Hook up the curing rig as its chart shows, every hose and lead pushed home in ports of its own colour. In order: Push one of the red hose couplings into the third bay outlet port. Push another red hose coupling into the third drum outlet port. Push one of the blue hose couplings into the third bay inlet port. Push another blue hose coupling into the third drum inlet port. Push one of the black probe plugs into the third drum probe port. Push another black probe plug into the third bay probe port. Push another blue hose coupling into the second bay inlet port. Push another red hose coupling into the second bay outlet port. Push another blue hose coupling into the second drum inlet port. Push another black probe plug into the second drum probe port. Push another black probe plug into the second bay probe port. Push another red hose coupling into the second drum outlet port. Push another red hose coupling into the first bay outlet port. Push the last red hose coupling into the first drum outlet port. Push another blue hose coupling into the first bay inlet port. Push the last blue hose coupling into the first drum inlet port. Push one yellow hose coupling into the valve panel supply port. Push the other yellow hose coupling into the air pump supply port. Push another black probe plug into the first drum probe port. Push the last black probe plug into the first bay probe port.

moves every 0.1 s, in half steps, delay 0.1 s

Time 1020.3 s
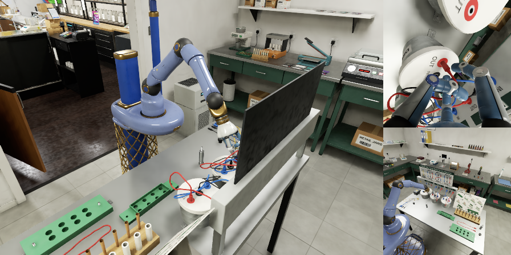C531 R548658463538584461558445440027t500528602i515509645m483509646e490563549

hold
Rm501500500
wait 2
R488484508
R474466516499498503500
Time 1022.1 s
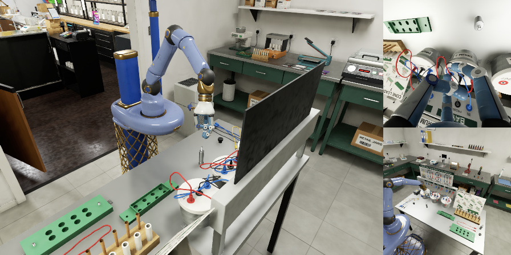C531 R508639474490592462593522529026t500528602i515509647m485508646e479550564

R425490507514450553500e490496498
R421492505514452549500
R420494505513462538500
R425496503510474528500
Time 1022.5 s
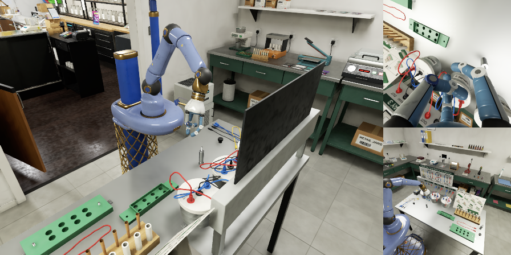C531 R492637476472589465567544560026t500528602i515509647m485508646e475548565

R444502500506488515500
R467504497503496505500
R483504498
R492502497
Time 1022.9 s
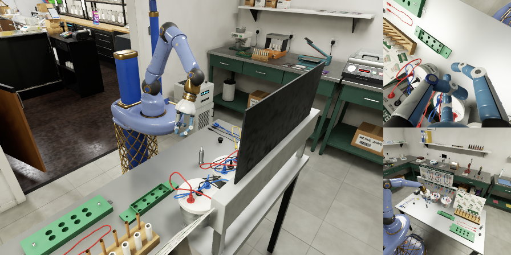C531 R483638476469589466561546565026t500528602i515509647m485508646e472547564

hold
R499500498
hold
hold
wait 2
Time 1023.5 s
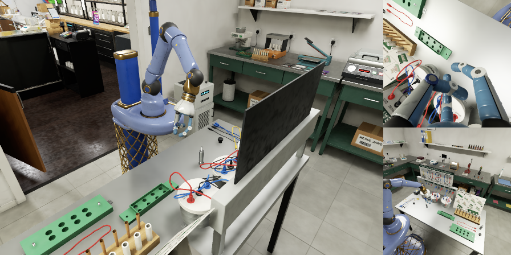C531 R483638475468589466561546565026t500528602i515509647m485508646e472547564

hold
B500497500
B500492500
B500485500
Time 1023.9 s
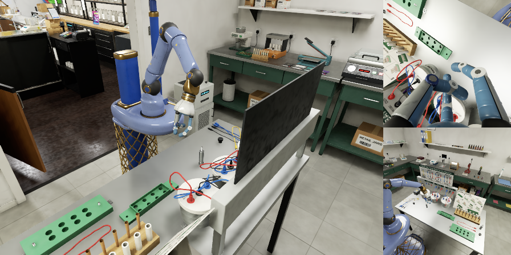C531 R482638475468589466561547565026t500528602i515509647m485508646e471547563

B500479500
B500473500
B500468500
B500462500
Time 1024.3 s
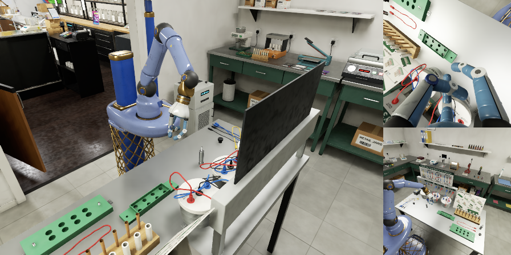C531 R475638467468589466561547565026t500528602i515509647m485508646e464547555

B500457500
B500452500
B500448500
B501445500
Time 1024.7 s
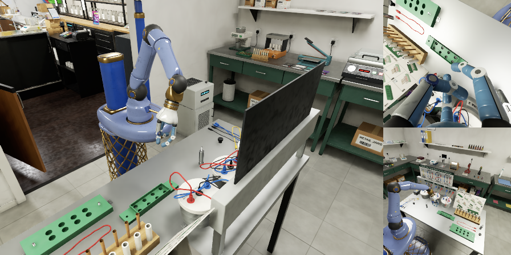C531 R462638452468589466561546565026t500528602i515509647m485508646e451547541

B501442500
B500439500
B500437500
B500437500
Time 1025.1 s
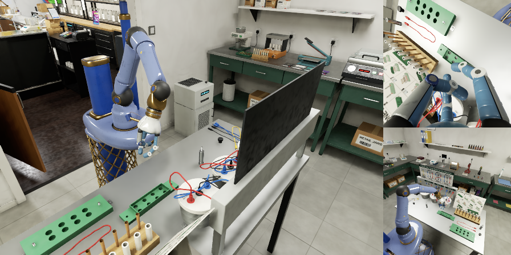C531 R445638434468589466561546565026t500528602i515509647m485508646e434547523

B500437500
B500437500
B501438501
B501440501
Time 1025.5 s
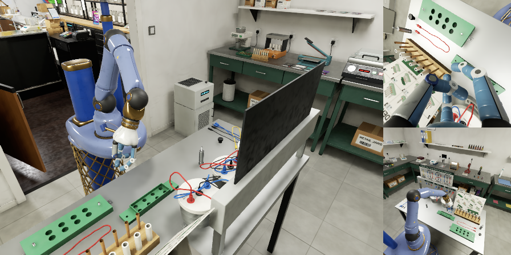C531 R427638415469589466561546565026t500528602i515509647m485508646e417547503

B500442500
B500444500
B500448500
B500452500
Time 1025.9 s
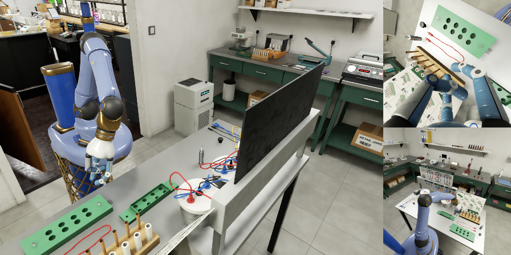C531 R412638397469589466561546565026t500528602i515509647m485508646e401547486

B500458500
B500462500
B500467500
B500473500
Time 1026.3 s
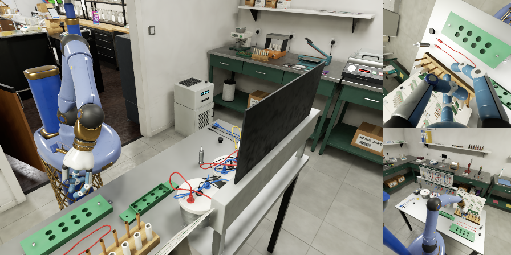C531 R401638386469589466561546565026t500528602i515509647m485508646e390547474

B500479500
B500486500
B500492500
hold
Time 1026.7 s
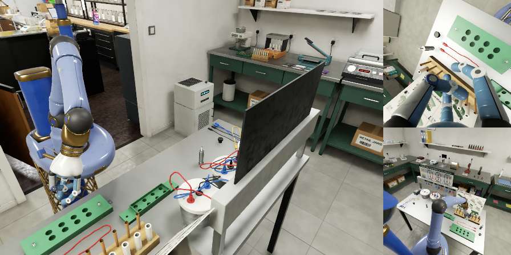C531 R396638381469589466561546565026t500528602i515509647m485508646e386547470

hold
hold
hold
R499518498
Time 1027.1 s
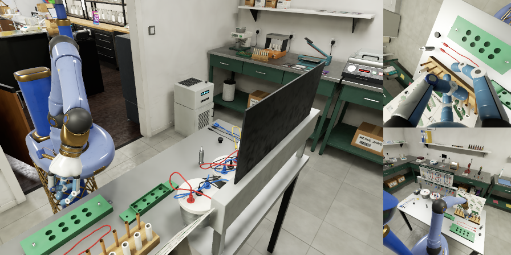C531 R396638381469589466561546565026t500528602i515509647m485508646e386547469

R501542493
R501568479494500505500
R500586469488498511500
R497596463481496516500
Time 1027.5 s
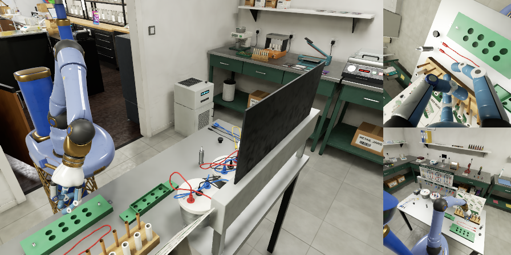C531 R396648378466587464559550563026t500528602i515509647m485508646e391550467

R497598459476496519500
R497598459474496520500e614594491
R495596460476496519500e613610496
R494586467481496516500
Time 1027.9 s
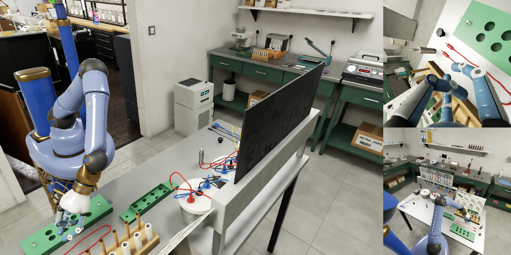C531 R395670368455573449548568555026t500528602i515509647m485509646e416571461

R493574474488496511500
R494552483
R495530491
R498514496499500498500
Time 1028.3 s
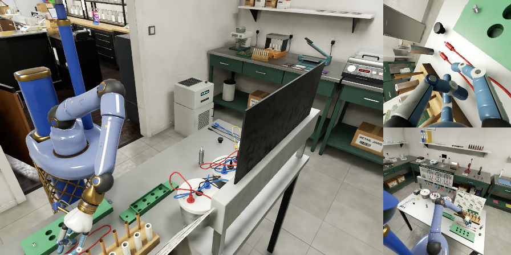C531 R394682364452568445544573552026t500528602i515509647m485509646e425584459

R497508499
hold
hold
hold
R489510483
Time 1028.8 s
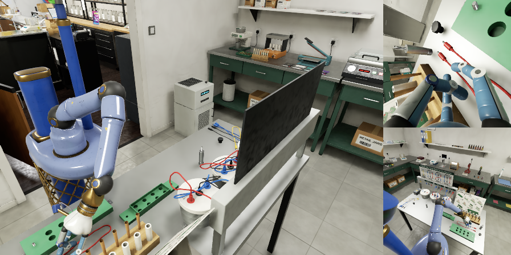C531 R393683364452568445544573552026t500528602i515509647m485509646e425585459

R478522466
R471530457
R473528460
R481524472
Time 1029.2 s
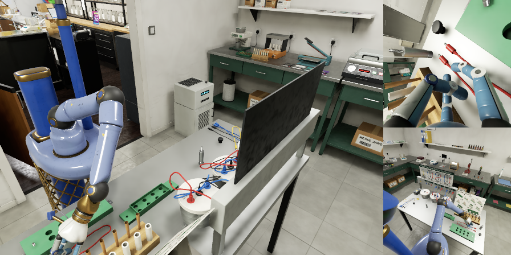C531 R389687357452568445545573552026t500528602i515509647m485509646e424590451

R489524483
R495520494
R499514498
Ri501504502m499504502
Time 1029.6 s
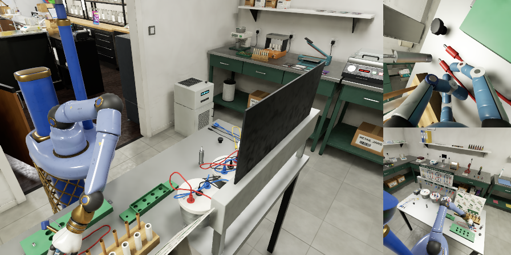C531 R387691354452568445544573552024t500528602i514505645m485506645e424593448

Ri501509503m499508503
Ri502513504m499512504
Ri502517504m498515504
Ri490505501m510504501
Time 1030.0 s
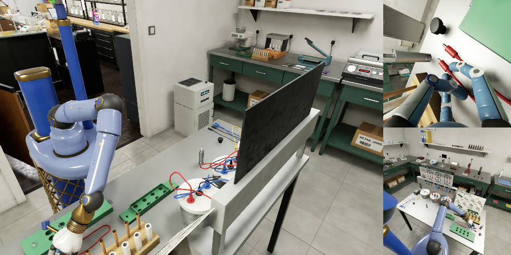C531 R387691354452568445544573552023t500528602i514505646m486506646e424593448

Ri482496491m517495491
R499512498
Ri490500494m510500494
Ri491504496m509503496
